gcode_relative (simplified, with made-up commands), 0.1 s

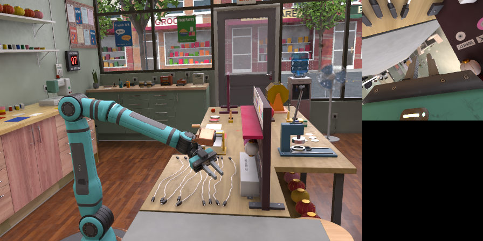R 692 -123 130, 68 -63 -37, 73 61 32, 22. Camera 837 -1277 611, -23 95 -22, 97 23 -4

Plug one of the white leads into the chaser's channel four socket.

G91 G1 X3.1 Y4.1 Z-9.1 A0.7 B2.1 C-3.5 S22.0
